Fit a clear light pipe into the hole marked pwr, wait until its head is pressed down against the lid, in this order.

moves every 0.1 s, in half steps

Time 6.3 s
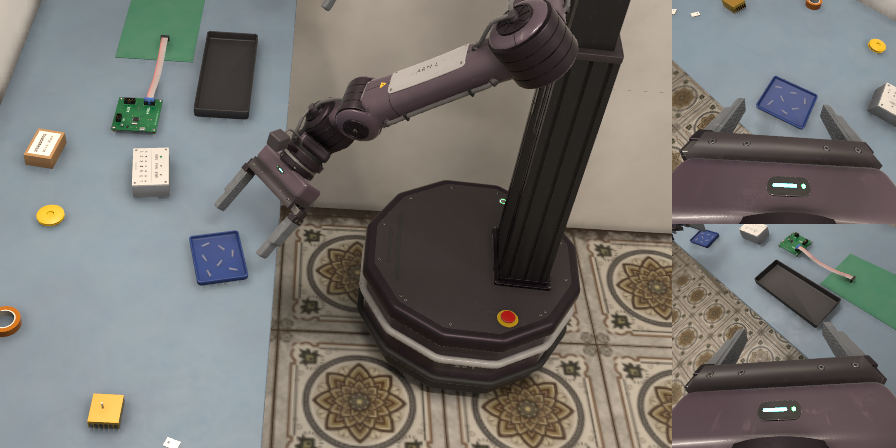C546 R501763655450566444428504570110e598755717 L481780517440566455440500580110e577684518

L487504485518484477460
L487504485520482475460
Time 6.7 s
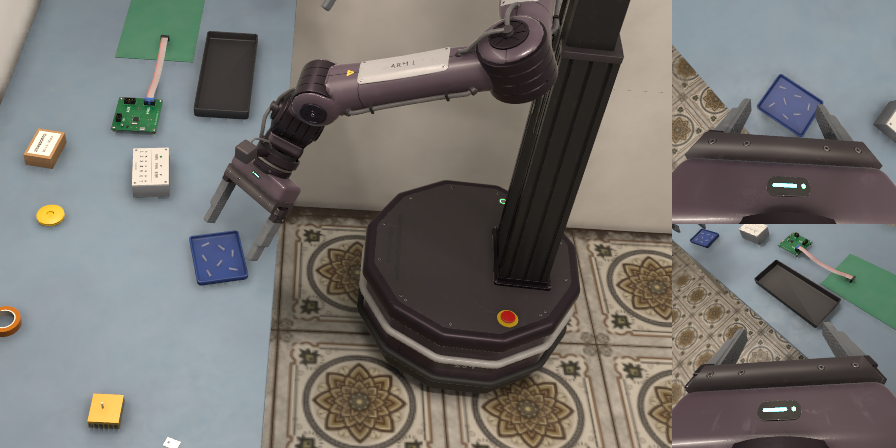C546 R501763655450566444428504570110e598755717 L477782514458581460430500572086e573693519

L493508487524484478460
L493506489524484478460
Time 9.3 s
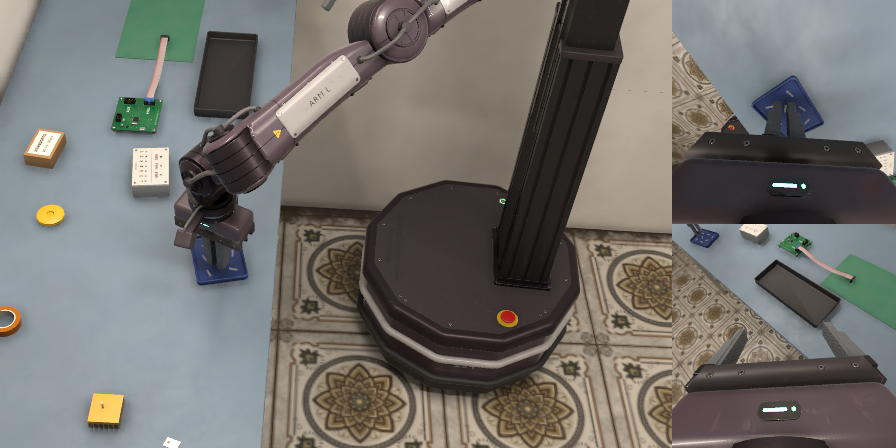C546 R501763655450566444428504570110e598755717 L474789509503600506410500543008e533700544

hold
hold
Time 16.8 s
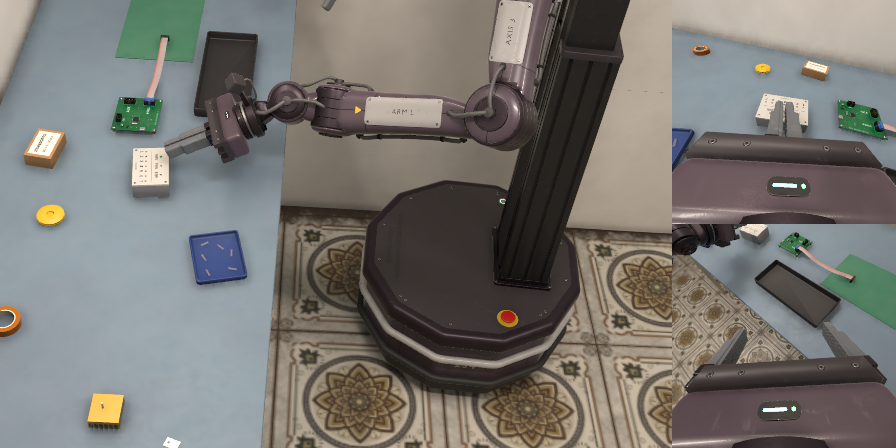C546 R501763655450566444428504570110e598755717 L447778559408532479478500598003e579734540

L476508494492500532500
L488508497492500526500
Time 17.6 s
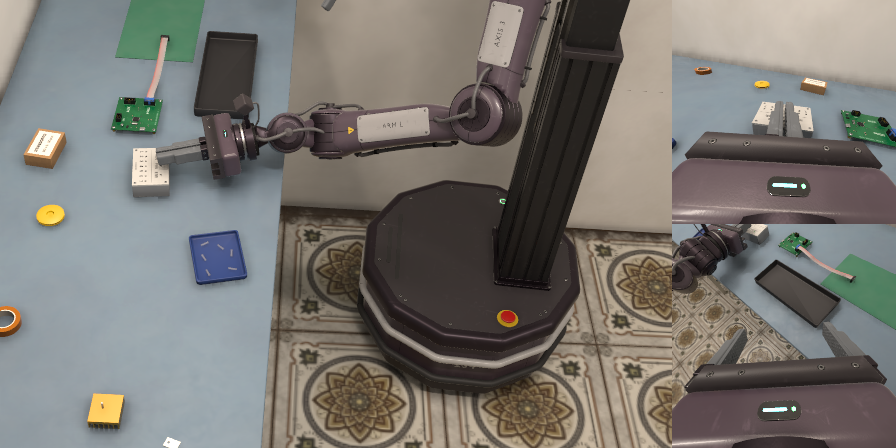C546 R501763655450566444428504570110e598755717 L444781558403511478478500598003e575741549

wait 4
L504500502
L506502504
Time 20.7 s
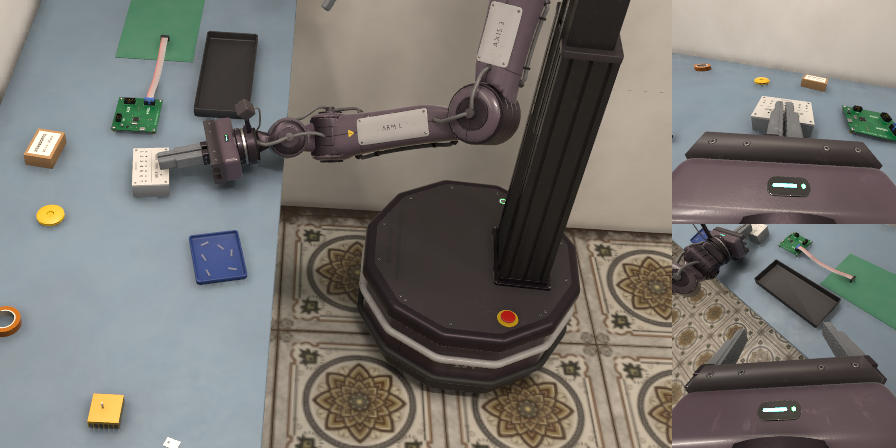C546 R501763655450566444428504570110e598755717 L444784559403511478478500597003e575742551

hold
hold
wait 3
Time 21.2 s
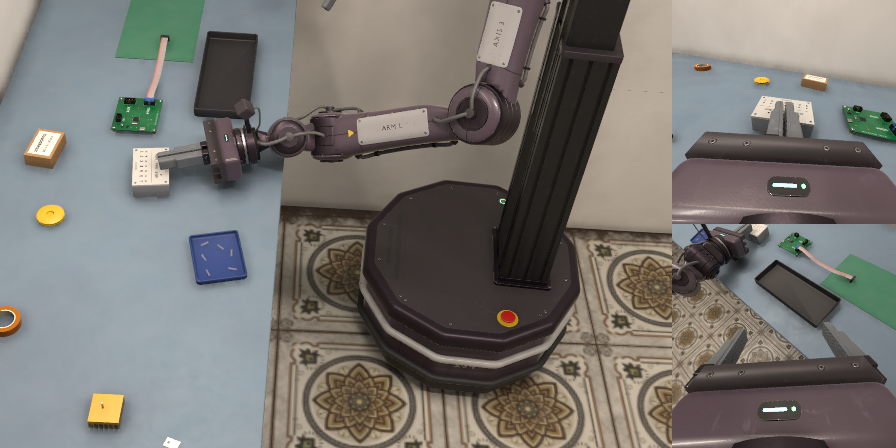C546 R501763655450566444428504570110e598755717 L444784559403511478478501597003e575742551

hold
hold
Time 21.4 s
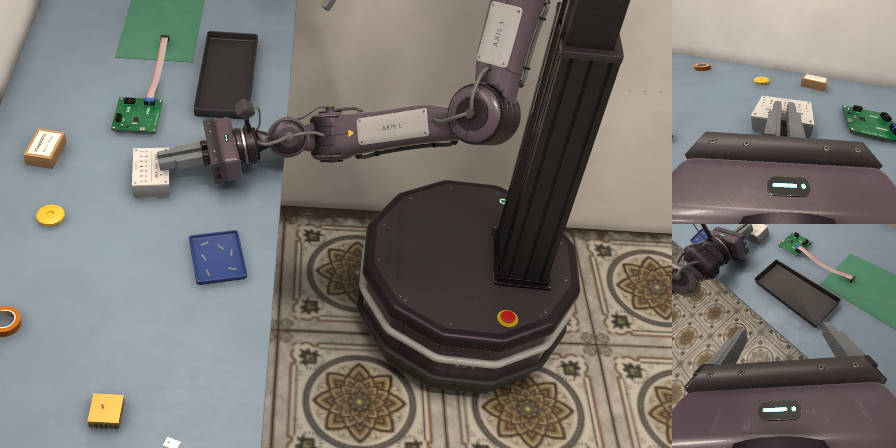C546 R501763655450566444428504570110e598755717 L444784559403511478478500597008e575742551

hold
hold
L502494500
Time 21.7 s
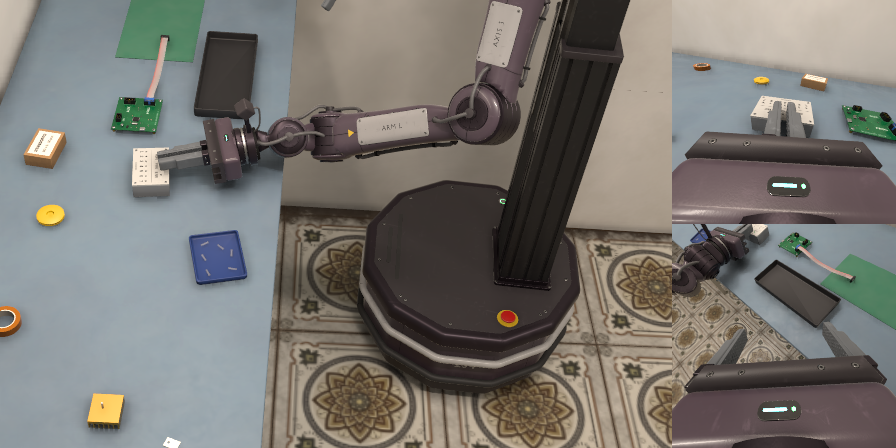C546 R501763655450566444428504570110e598755717 L444784559403511478478500598008e575742551

L502488500
L502484500502500498500
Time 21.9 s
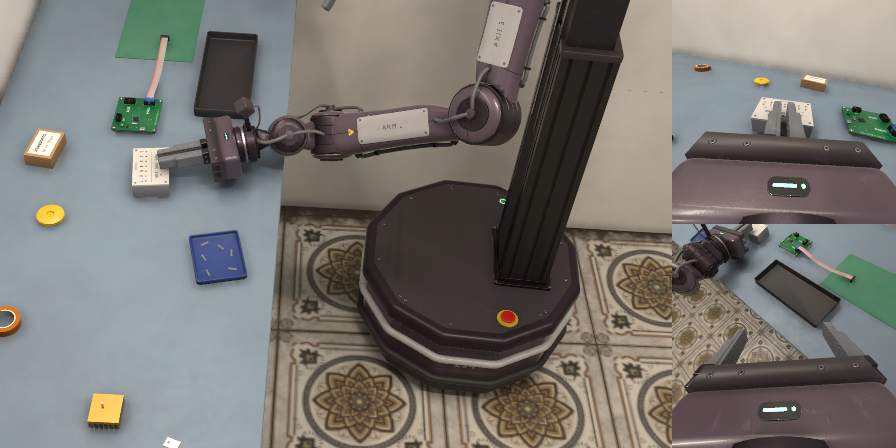C546 R501763655450566444428504570110e598755717 L444783559403512478478500598008e575742550

L504484500502500494500
hold
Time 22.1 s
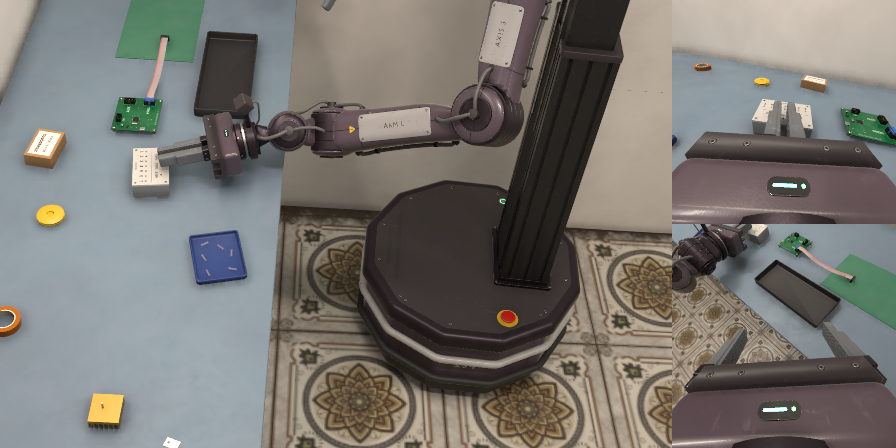C546 R501763655450566444428504570110e598755717 L445781559403514478478500598008e576741548

L502494502500500498500
hold
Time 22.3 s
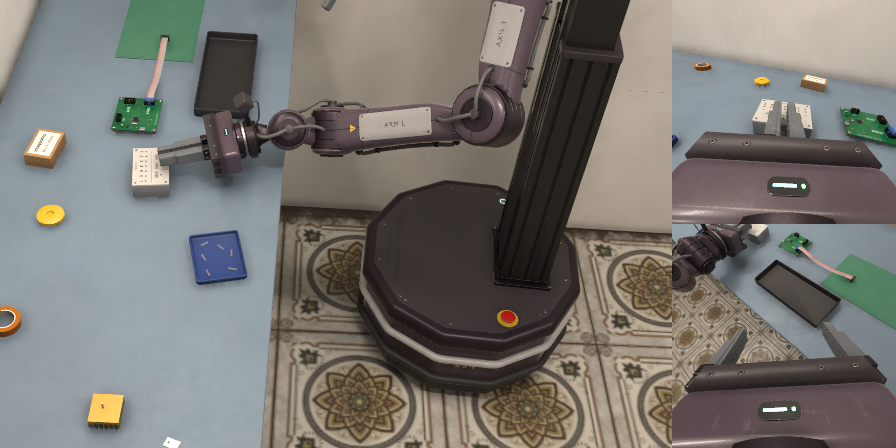C546 R501763655450566444428504570110e598755717 L445781559404515478478500598008e576740548

L500496502500500500493
hold
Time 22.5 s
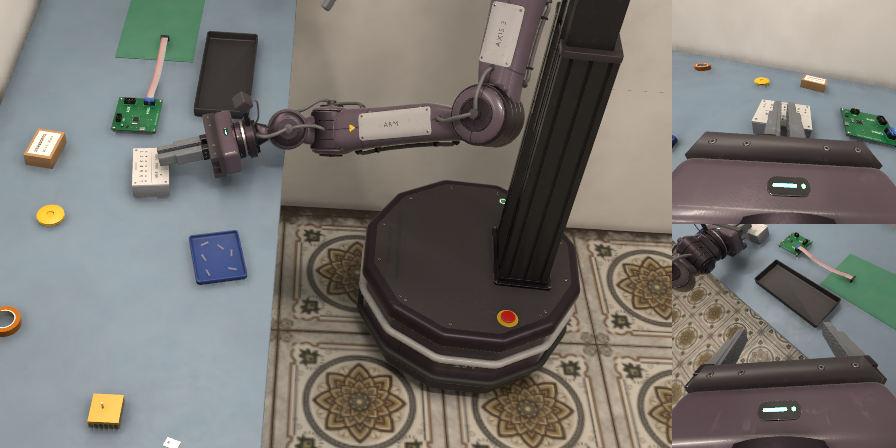C546 R501763655450566444428504570110e598755717 L445781559404515478478500598008e576740548

hold
hold
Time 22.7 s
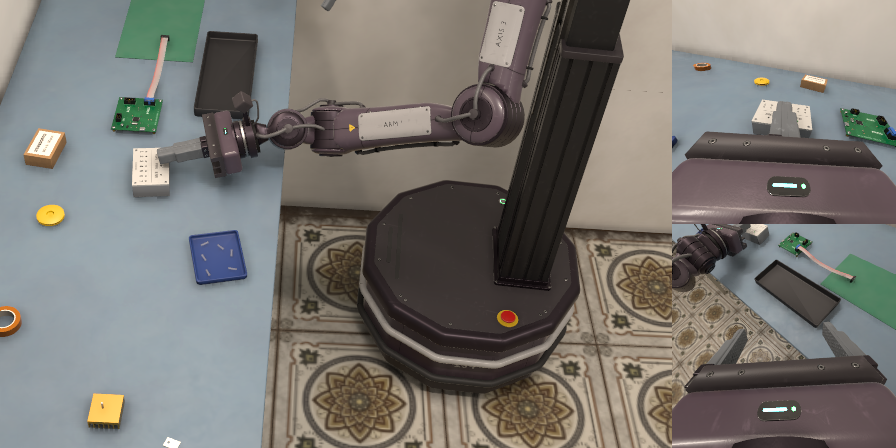C546 R501763655450566444428504570110e598755717 L445781559404515478478500598000e576740548

hold
hold
L502500500
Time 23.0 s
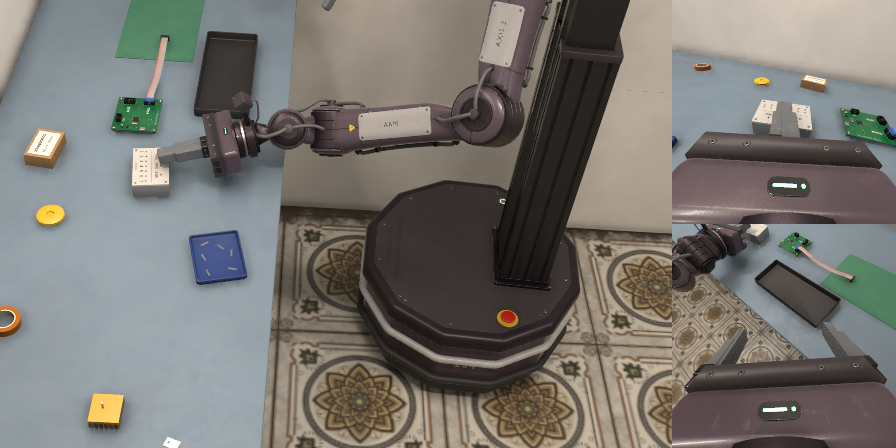C546 R501763655450566444428504570110e598755717 L445781559404515478478500598000e576740548

L502502500
L502504502
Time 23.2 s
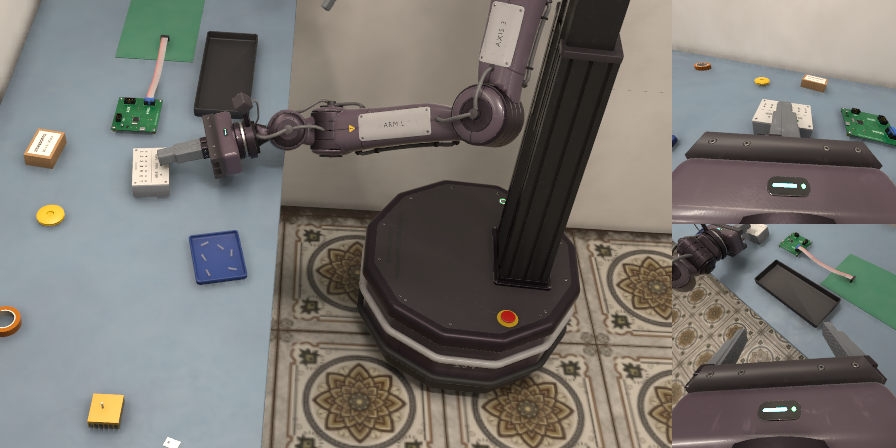C546 R501763655450566444428504570110e598755717 L445781558404515478478500598000e576740548

L504504502
L504504502
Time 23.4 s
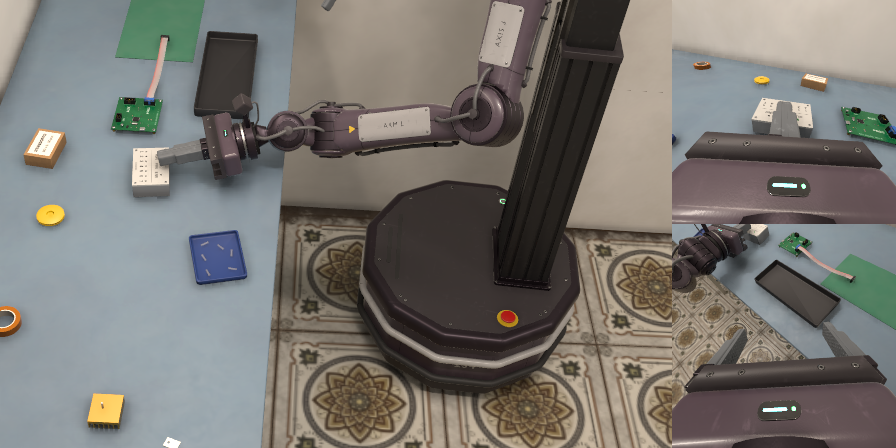C546 R501763655450566444428504570110e598755717 L445782559404515478478500598000e576741548

L504506502
L502508502
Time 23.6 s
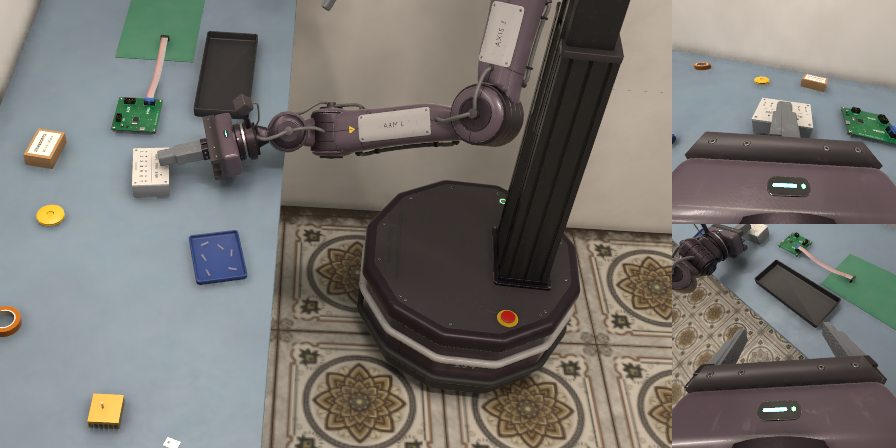C546 R501762655450566444428504570110e598755717 L445782559403514478478500598000e575741549

L504510502
L504512502
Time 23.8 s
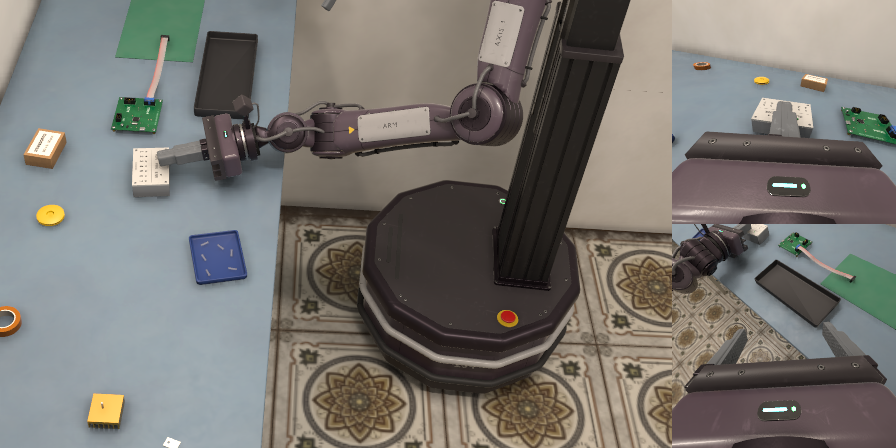C546 R501763655450566444428504570110e598755717 L444782559403514478478500598000e575741549

L504514502
L506514502
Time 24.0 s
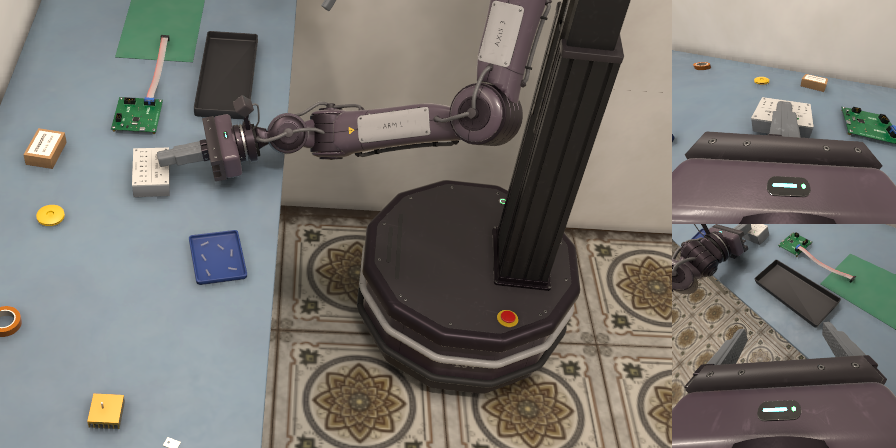C546 R501762656450566444428504570110e598755717 L444783559403513478478500597000e575741549

hold
hold
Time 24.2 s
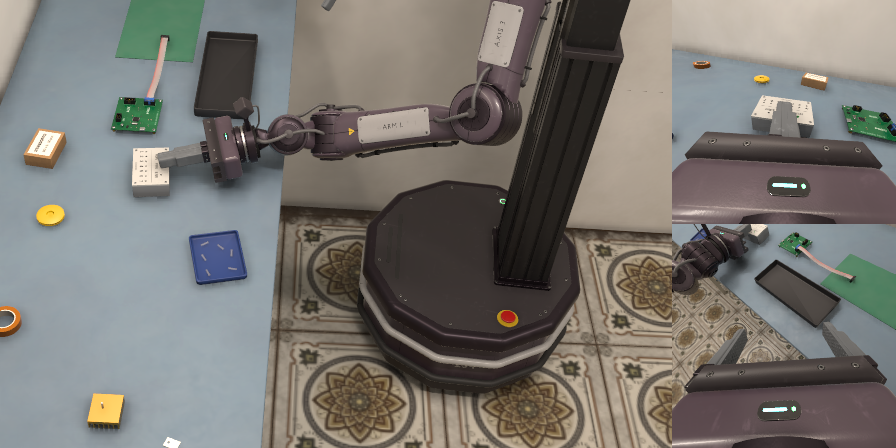C546 R501763655450566444428504570110e598755717 L445783559403513478478500597000e575741550

hold
L504502502501500492500
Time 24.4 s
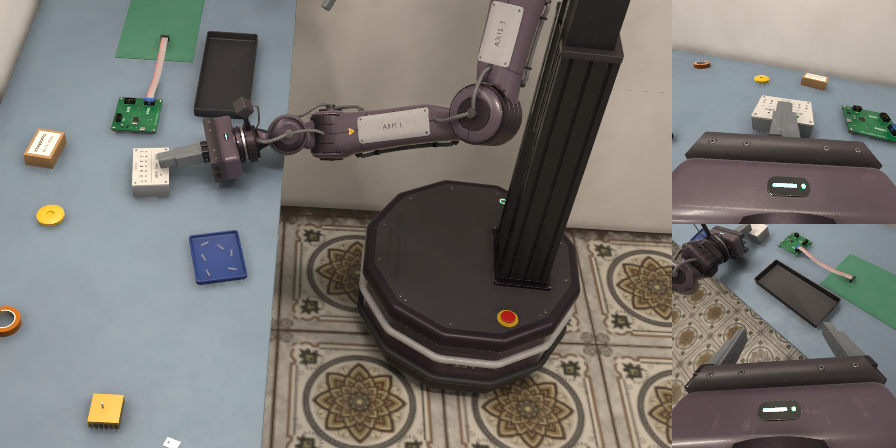C546 R501763655450566444428504570110e598755717 L445783559403514478478500597000e575741550

L504496502503500484536
L508486501506500478500
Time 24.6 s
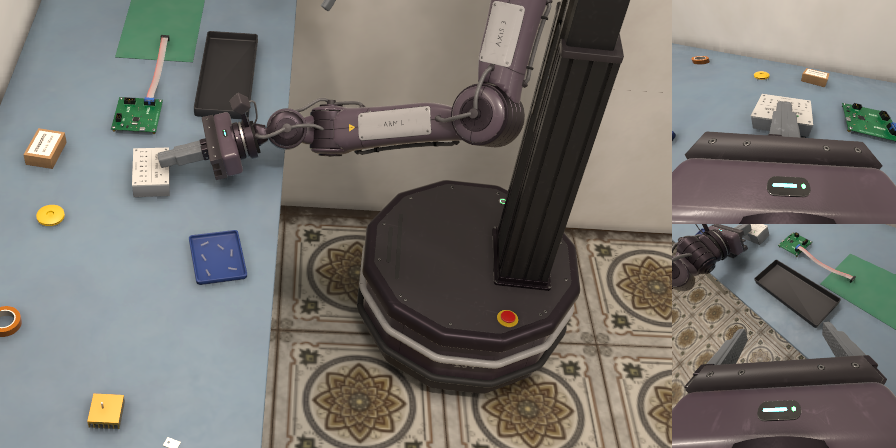C546 R501763655450566444428504570110e598755717 L445783559405521478478500597000e576740548

L514478503506500476540
L522472508506500472540
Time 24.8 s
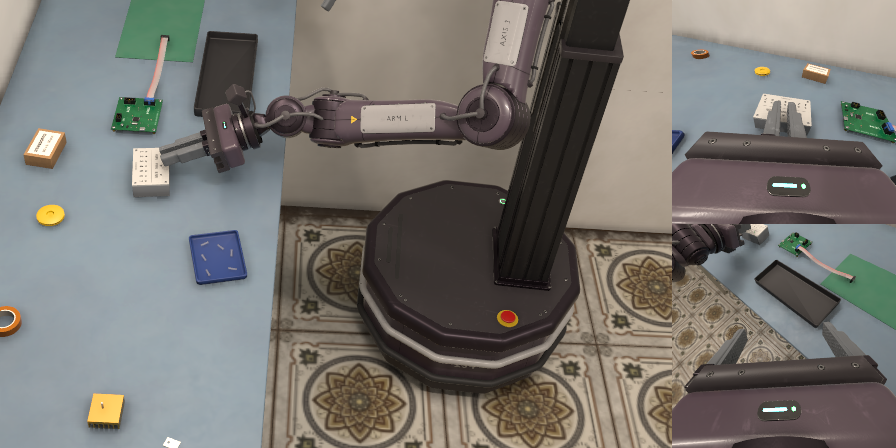C546 R501763655450566444428504570110e598755717 L447781559407531479478500597016e577737544

L529474510508500470540
L537472511508500470540
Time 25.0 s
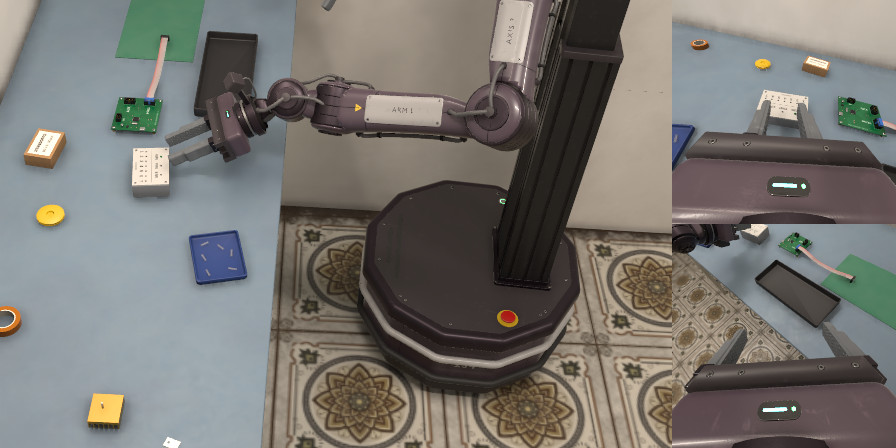C546 R501763655450566444428504570110e598755717 L450778560411542480477499597045e579733539

L545476511506500470540e520474473
L545480511506500474540
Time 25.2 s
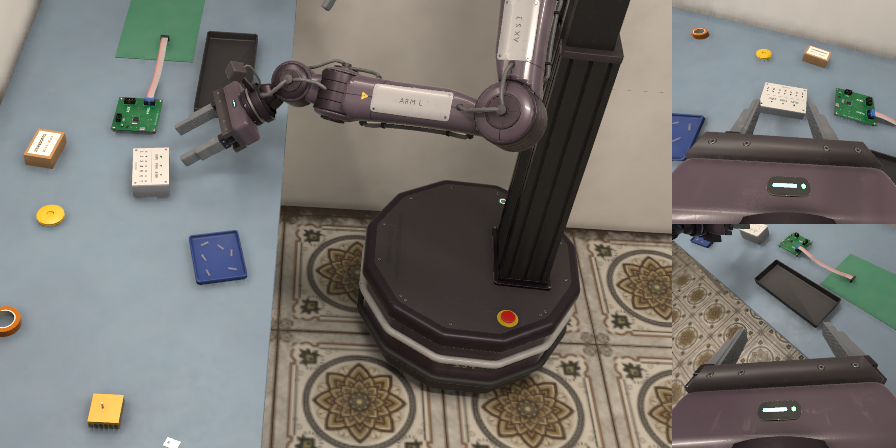C546 R501763655450566444428504570110e598755717 L455776561416551481477500597074e581730536

L541484511506500478540
L531488510503500484529
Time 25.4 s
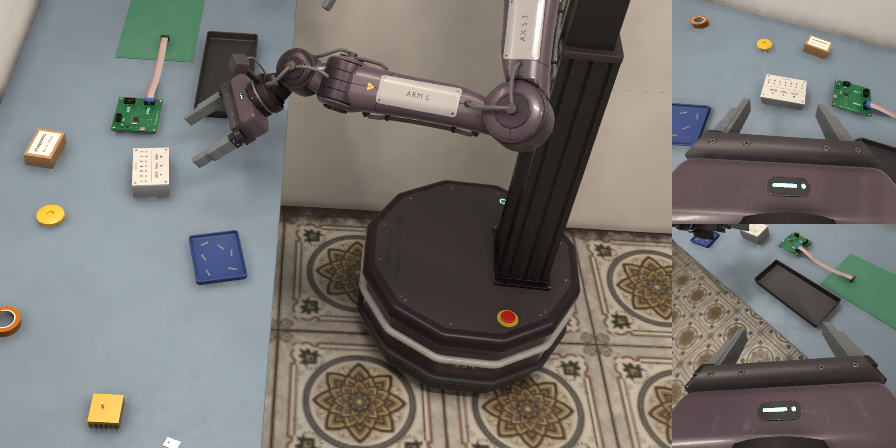C546 R501763655450566444428504570110e598755717 L459774562420558482477500597103e583728534

L524492508503500488500
L514496505
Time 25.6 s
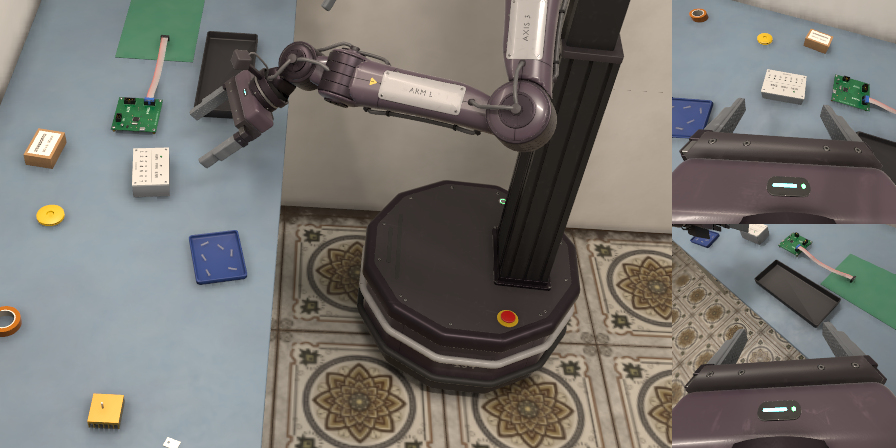C546 R501763655450566444428504570110e598755717 L461773563423561482477500597110e584728534

L508498503
hold
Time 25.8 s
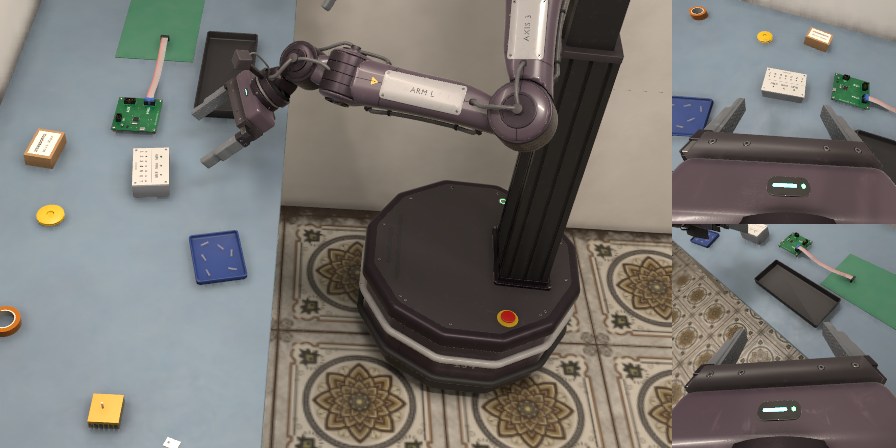C546 R501763655450566444428504570110e598755717 L462774563423561482477500597110e585728534

hold
hold
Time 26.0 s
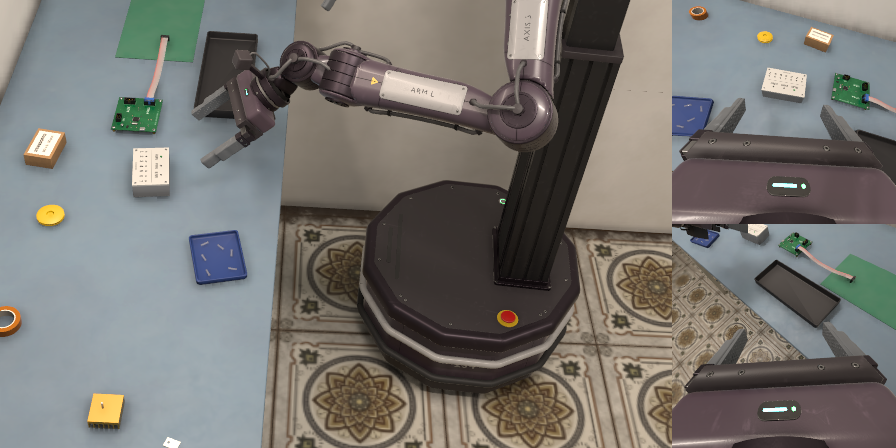C546 R501763655450566444428504570110e598755717 L462774563423561482477500597110e585728534

hold
hold
